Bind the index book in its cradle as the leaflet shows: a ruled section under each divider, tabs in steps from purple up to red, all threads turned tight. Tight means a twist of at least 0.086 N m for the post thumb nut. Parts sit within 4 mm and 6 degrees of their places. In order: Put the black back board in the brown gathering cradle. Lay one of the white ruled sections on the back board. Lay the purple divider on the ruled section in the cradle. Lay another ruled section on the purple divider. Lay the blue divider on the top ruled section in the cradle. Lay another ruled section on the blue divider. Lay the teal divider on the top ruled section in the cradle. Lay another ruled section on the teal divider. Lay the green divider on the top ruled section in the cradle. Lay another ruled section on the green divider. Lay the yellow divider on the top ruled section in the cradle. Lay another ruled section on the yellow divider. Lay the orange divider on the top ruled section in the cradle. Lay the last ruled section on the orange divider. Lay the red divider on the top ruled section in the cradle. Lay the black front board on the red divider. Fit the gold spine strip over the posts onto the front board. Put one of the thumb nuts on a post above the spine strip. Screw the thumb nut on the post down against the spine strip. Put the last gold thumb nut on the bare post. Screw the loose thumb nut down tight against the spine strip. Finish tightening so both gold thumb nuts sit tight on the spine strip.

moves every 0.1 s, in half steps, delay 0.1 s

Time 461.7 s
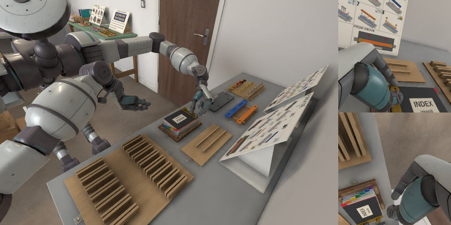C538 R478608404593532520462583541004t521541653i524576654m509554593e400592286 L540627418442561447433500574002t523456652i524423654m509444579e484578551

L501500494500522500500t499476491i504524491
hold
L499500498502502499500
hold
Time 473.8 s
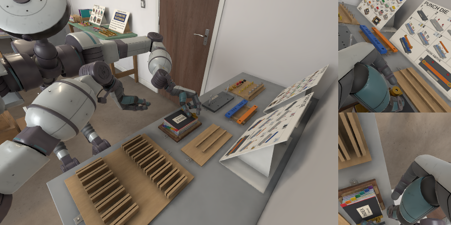C538 R478608404593532520462583541004t521541653i524576654m509554593e400592286 L538627418534562429410500456016t522467653i523417654m509446593e479579556

L500500500
hold
Lt500497500i500502500
Lt500495500i500503500
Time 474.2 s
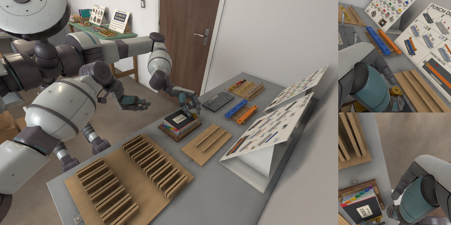C538 R478608404593532520462583541004t521541653i524576654m509554593e400592286 L538627418537561430412500453016t522467653i523417654m509446593e480579555

Li500503500
Lt500496500i500503500
Lt499496500i500503500
Li500503500
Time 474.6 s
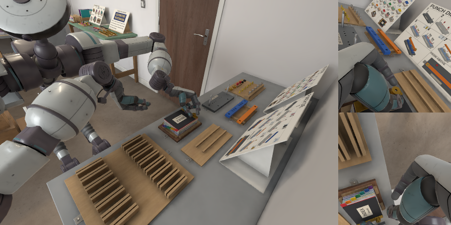C538 R478608404593532520462583541004t521541653i524576654m509554593e400592286 L538627418537561430412500453009t522462653i523420655m509446593e480579555

Lt499501500i500504500
Lt500502500
Li500501500
Lt501487497i501510497m500500498
Lt503475492i504521492m500501496
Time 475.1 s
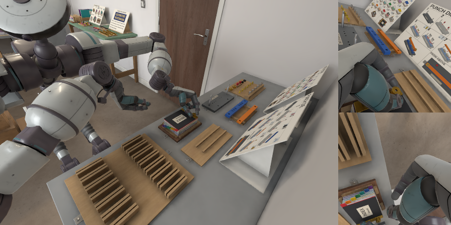C538 R478608404593532520462583541004t521541653i524576654m509554593e400592286 L538627418537561430412500453007t521462653i524423655m509446593e480579555

Lt504467487i506529487
Lm500500496
Lt503469488i505528488m500500496
Lm500500496
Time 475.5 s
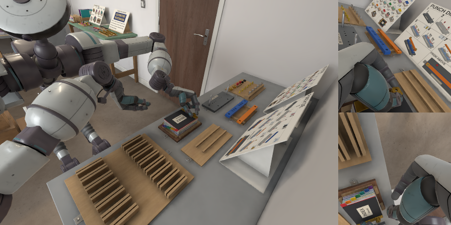C538 R478608404593532520462583541004t521541653i524576654m509554593e400592286 L538627418537562430412500453002t521459653i524426654m509446588e480579555

Lm500500496
Lt505472489i498519491m500500496
Li497510495m500500496
Lt506479491m500500496
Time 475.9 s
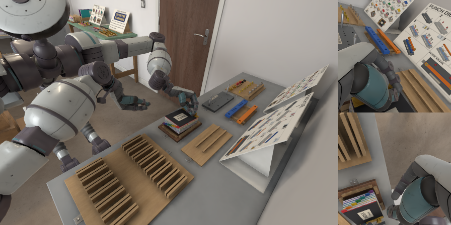C538 R477607404593532520463583541004t521541653i524576654m509554593e400592285 L537627417536561430411500454000t518448650i530442648m509446583e481579555

Lt504509503i495485506m500500510
Li498487506
Li498488506
Lt506503502i498489506
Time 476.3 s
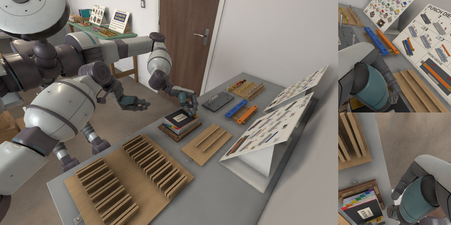C538 R477607404593532520463583541004t521541653i524576654m509554593e400592286 L537626417537561430411500454000t517456652i527442649m509446591e481579555

Li498490506
Li497490505
Lt503495499i498491504
Lt505481495i500500499m500500498
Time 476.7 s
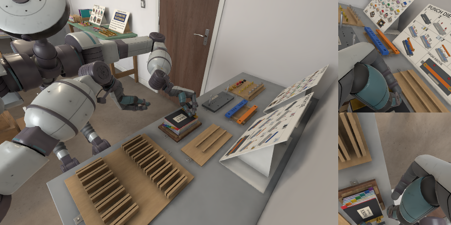C538 R477607404593532520463583541004t521541653i524576654m509554593e400592286 L537626417536561429411500454000t518459654i527445651m509446592e481579555

Lt506470490i502510495m500501496
L503508508t505474491i501507496
Lt505483495i501500500m500500496
Lt505485495i500499500m500500496
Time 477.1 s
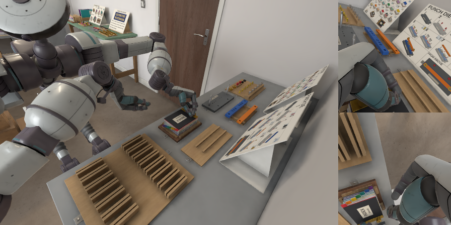C538 R478607404593532520463583541004t521541653i524576654m509554593e400592286 L537626417537561430411500454000t517456653i527446650m509447589e481579554

Lt506482494i501503499m500500496
L503500500500500500500t506481494m500500496
Lm500500496
Li500505498m500500496
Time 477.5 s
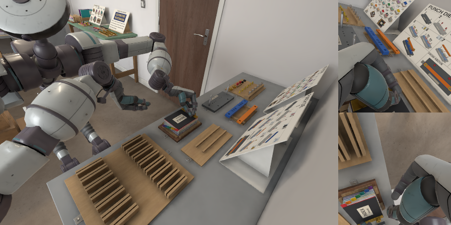C538 R478608404593532520462583541004t521541653i524576654m509554593e400592286 L537626417537561429411500454000t517454652i528444651m509446584e481579555

L501502502
Lm500499498
Lt506484495i500504498m500499500
L501502502t505492498i499495501m500500505
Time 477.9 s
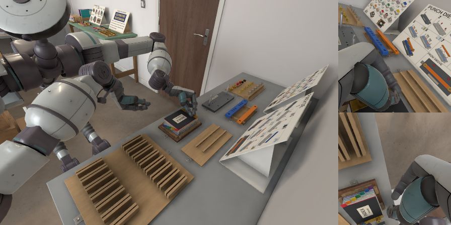C538 R478607404593532520462583541004t521541653i524576654m509554593e400592286 L537626417537561429411500454000t517454652i527443651m509446580e481579554

Lt505501500i498486503m500502509
Lt504504501i497482504m500502510
Lt504504501m500499508
Li497484504
